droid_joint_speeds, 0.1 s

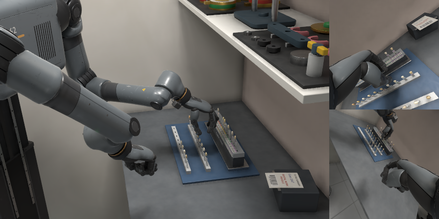R joints 93 47 -120 103 -118 9 -145, 442 -18 158, 1 0 -100, 46 89 0, 0, tips 36 77 95, 30 110 121, 6 41 65, -13 37 59. L joints -9 15 -7 107 -16 -67 49, 500 359 129, 7 4 -100, -81 -58 -8, 24, tips 23 -30 124, 25 -65 124, 6 -76 125, -15 -76 121. Torso joints 876. Base. Camera 890 -783 804, -38 81 -44, 91 41 -4

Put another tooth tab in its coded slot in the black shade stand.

[-0.01, 0.01, 0.01, 0.01, -0.01, 0.01, 0.00, 1.00, 0.000, 0.000, 0.000, 0.000, 0.000, 0.000, 0.000, 0.000, 0.000, 0.000, 0.000, 0.000, -0.66, -0.10, -0.09, 0.33, -0.24, 0.30, 0.09, 0.75, 0.000, 0.000, 0.000, 0.000, 0.000, 0.000, 0.000, 0.000, 0.000, 0.000, 0.000, 0.000, 0.000, 0.000, 0.000, 0.00]
